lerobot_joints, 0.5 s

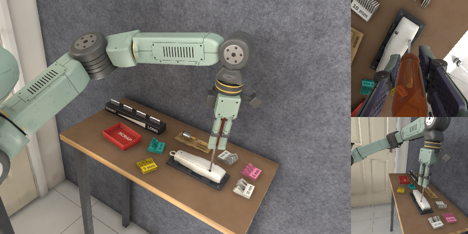R joints 21 115 84 76 66 102 -21, 483 -498 956, 0 1 -100, -98 -18 -1, 25. Torso joints 542. Camera -137 -468 1406, 83 12 -55, 20 -98 9
{"j1.pos": 21.4, "j2.pos": 115.4, "j3.pos": 84.4, "j4.pos": 75.5, "j5.pos": 66.4, "j6.pos": 101.7, "j7.pos": -20.7, "grip.pos": 21, "t1.pos": 541.7}

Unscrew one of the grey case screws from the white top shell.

{"j1.pos": 20.6, "j2.pos": 115.9, "j3.pos": 86.2, "j4.pos": 76.3, "j5.pos": 64.7, "j6.pos": 99.3, "j7.pos": -91.4, "grip.pos": 13, "t1.pos": 542.9}
